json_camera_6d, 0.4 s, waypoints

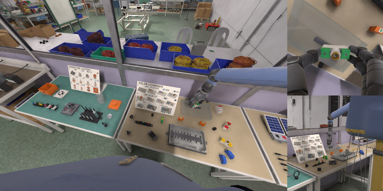R 509 87 942, 1 64 77, -97 21 -16, 69, tips 0 -46 176, 15 46 178, -15 46 178. Base. Camera 905, -1 -64 -77
{"arm": {"position": [0.509, 0.087, 0.942], "rotation": [0.262, 0.742, -0.617, -0.965, 0.208, -0.159], "gripper": 0.069, "thumb": [0.000, -0.046, 0.176], "index": [0.015, 0.046, 0.178], "middle": [-0.015, 0.046, 0.178]}, "base": [0.000, 0.000, 0.000]}

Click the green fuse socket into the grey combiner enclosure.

{"arm": {"position": [0.430, 0.151, 0.890], "rotation": [0.638, 0.586, -0.499, -0.770, 0.490, -0.408], "gripper": 0.054, "thumb": [0.000, -0.010, 0.166], "index": [0.015, 0.016, 0.172], "middle": [-0.015, 0.017, 0.172]}, "base": [0.000, -0.001, 0.000]}
